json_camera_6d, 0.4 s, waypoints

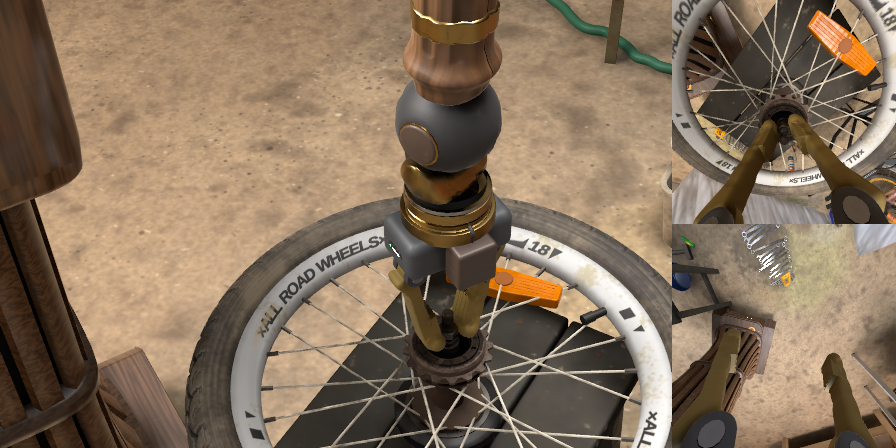R -383 259 482, 6 72 69, -87 37 -32, 100. L 90 80 902, 7 72 69, 90 -34 27, 14. Camera 1318, -6 -73 -69
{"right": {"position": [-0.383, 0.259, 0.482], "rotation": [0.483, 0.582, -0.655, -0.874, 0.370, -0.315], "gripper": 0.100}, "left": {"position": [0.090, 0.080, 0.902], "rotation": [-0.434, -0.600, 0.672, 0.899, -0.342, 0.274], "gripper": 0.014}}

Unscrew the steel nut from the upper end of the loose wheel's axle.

{"right": {"position": [-0.383, 0.259, 0.482], "rotation": [0.483, 0.581, -0.656, -0.874, 0.370, -0.315], "gripper": 0.100}, "left": {"position": [0.091, 0.080, 0.903], "rotation": [-0.993, -0.025, 0.116, 0.101, -0.690, 0.717], "gripper": 0.000}}
